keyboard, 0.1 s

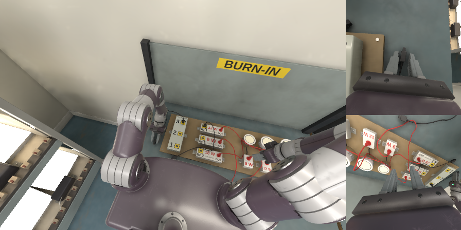R 402 630 182, -8 98 20, -94 -1 -35, 36. L -122 873 357, -23 81 -54, -92 0 38, 28. Base. Camera 891, 0 84 54, 100 0 0

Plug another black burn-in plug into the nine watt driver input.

L> x22
